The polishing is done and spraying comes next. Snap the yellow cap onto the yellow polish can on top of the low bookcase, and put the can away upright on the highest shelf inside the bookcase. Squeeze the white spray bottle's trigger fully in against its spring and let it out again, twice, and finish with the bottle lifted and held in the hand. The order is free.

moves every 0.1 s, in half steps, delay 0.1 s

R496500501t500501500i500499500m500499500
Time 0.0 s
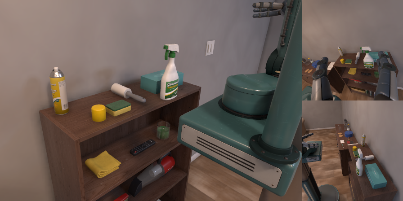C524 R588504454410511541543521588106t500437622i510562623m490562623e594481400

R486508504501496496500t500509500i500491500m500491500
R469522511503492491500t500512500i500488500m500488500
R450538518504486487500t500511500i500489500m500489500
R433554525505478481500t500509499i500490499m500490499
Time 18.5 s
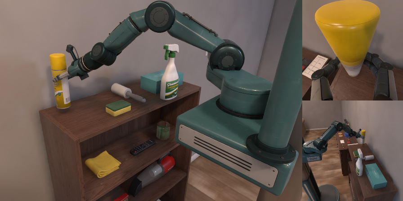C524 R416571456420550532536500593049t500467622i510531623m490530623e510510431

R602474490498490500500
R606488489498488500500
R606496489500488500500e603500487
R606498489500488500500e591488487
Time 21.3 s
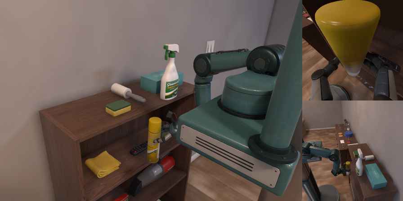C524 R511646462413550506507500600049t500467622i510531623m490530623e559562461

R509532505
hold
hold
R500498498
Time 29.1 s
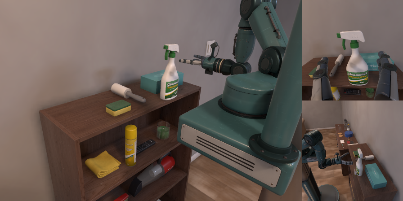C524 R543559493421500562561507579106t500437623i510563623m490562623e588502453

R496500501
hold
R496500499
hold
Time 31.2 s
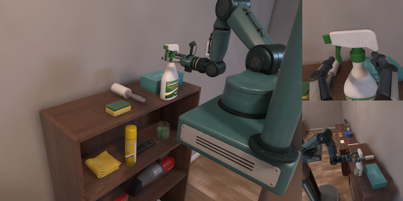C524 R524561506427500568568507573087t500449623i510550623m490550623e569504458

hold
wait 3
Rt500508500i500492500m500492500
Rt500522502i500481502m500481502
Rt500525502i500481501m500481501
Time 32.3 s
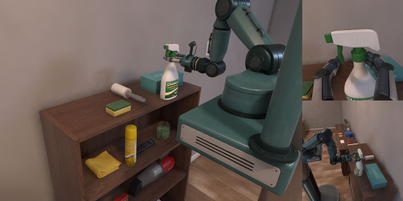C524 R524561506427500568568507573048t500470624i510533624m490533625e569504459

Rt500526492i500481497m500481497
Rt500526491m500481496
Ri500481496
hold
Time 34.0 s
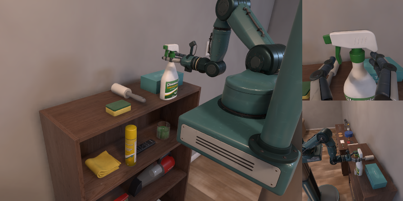C524 R524561505427500568568507573087t500447622i510548624m490547624e569504458

Rt500506501i500491500m500491500
Rt500512503m500494499
Rt500509502
hold
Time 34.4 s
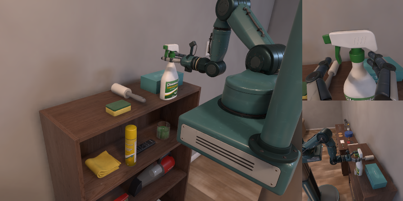C524 R524561505427500568568507573077t500448622i510540624m490538624e569504458

hold
hold
Rt500501500
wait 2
R500500500
hold
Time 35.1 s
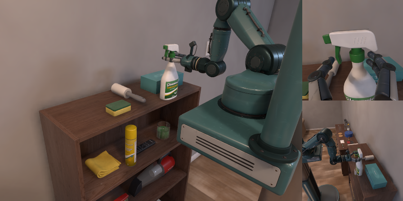C524 R524561505427500568568507573073t500451622i510540624m490538623e569504458

hold
hold
Rt500520500i500484500m500485500
Rt500524501m500486501
Rt500522501i500484500m500486501
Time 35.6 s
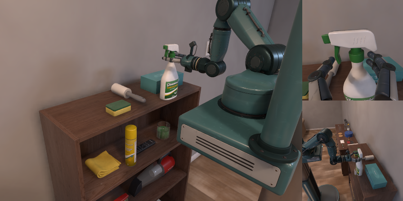C524 R524561506427500568568507573059t500459623i510533624m490532624e569504458

Rt500521499i500484498m500486499
R500498498t500524497i500483497m500485498
Rt500526494m500486498
Rt500526493
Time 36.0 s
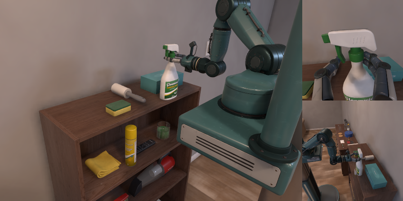C524 R524561506427500568568507573045t500469624i510529625m490528625e569504459

Rt500526492
Rt500526491
hold
hold
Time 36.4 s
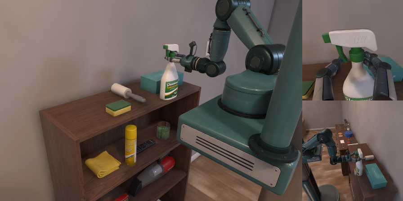C524 R524561506427500568568506573042t500474623i510531625m490530625e569504458

hold
Rt500485500i500511500m500509500
Rt500476499i500517499m500514499
Rt500476498i500519498m500517498
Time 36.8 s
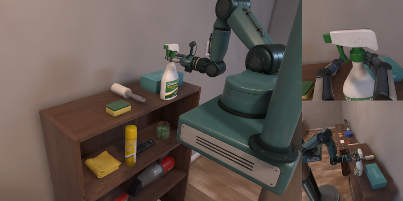C524 R524561506427500568568506573054t500468624i510536625m490535625e569504458

Rt500476495i500511498m500510499
Rt500481495i500498500m500498500
Rt500496499i500491500m500493500
Rt500507502m500492499
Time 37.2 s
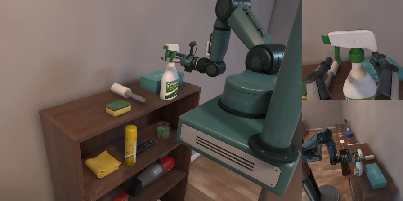C524 R524561506427500568568507573091t500441619i510547624m490544624e569504458

Rt500511503i500494500m500495499
hold
Ri500498500
hold
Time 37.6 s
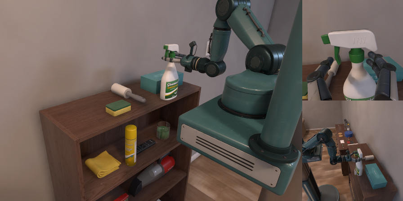C524 R524561506427500568568507573074t500450622i510540624m490538623e569504458

Rt500501500
R500502498t500506500i500498500
R500512498503500495500t500509500
R500520498507500493500t500509500
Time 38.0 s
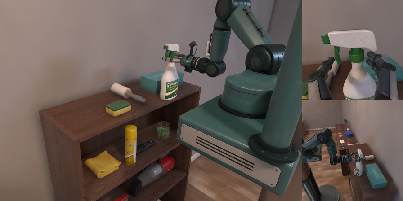C524 R524561506427500568568506573070t500454622i510538624m490538623e569505459

R507522503507500495500t500504500i500501499
R511518508505500495500t500506500i500496499m500495499
R509508507t500502500i500500499m500500499
Rt500505500i500495500m500496500
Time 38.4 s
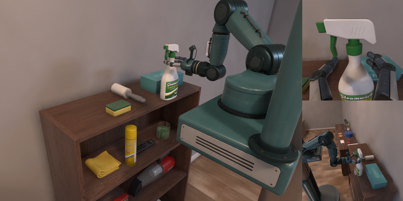C524 R526566507427500568568500573061t500461622i510537623m490536623e570509462

Rt500499500i500501500m500502500
Rt500499500
Rt500504500i500496500m500496500
hold
Rt500505500i500495500
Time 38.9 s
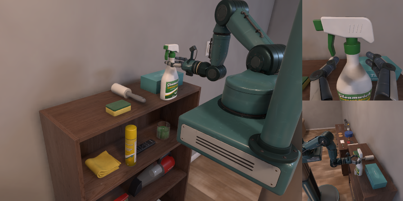C524 R526566507427500568568500573057t500464622i510535623m490535623e570509462

Rt500505500i500495500m500495500
Rt500505500i500495500m500495500
Rt500505500i500495500m500495500
Rt500505500i500495500m500495500
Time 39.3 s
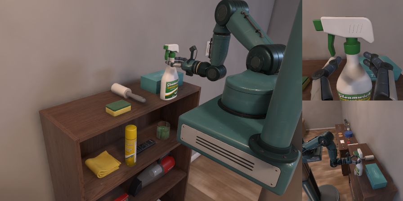C524 R526566507427500568568500573045t500470622i510529623m490529623e570509462

Rt500505500i500495500m500495500
Rt500505500i500495500m500495500
Rt500505500i500495500m500495500
Rt500505500i500496500m500495500
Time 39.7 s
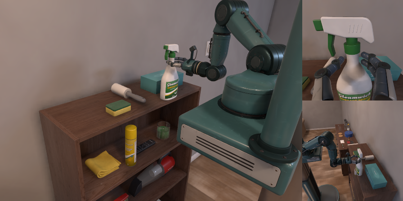C524 R526566507427500568568500573034t500475622i510523623m490524623e570509462

Rt500505500i500496500m500495500
Rt500505500i500496500m500499500
Rt500501500i500496500
Rt500505499m500496499
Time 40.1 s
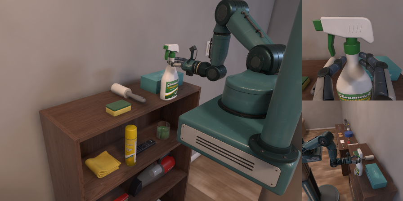C524 R526566507427500568568500573025t500480622i510519623m490521623e570509462

Rt500515494i500490496m500487496
Rt500524489i500482493m500480493
Rt500526487i500480492m500478492
R500496498i500480492
R500478498
R500454498
R499428496
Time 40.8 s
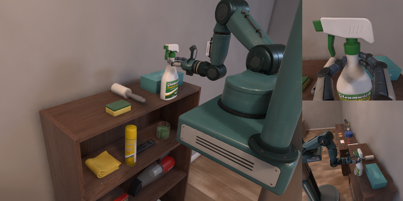C524 R526563508427501568568500573023t500482621i510519623m490520623e571504459

R499408494
R499402494
R499408496
R502428498
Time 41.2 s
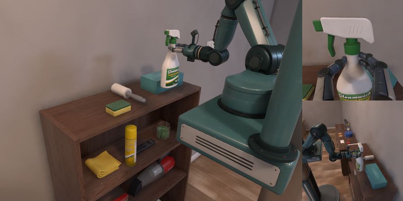C524 R526545507427501568568500573023t500482621i510519623m490520623e576490445

R502448498
R500470498
hold
R499496496
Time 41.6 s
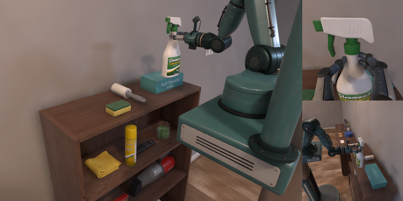C524 R526536507427501568568500573023t500482621i510519623m490520623e579487440

hold
hold
hold
hold
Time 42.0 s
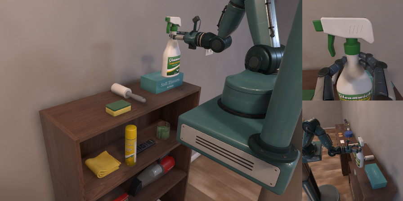C524 R526536507427501568568500573023t500482621i510519623m490520623e578487440

hold
hold
hold
hold
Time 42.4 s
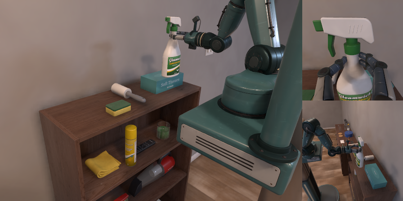C524 R526536507427500568568500573023t500482621i510519623m490520623e578487440

hold
hold
hold
hold
hold
hold
hold
hold
hold
hold
hold
hold
hold
hold
hold
hold
hold
hold
hold
hold
hold
hold
hold
hold
hold
hold
hold
hold
hold
hold
hold
hold
hold
hold
hold
hold
hold
hold
hold
hold
hold
hold
hold
hold
hold
hold
Rt500524489i500479491m500478491
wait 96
done
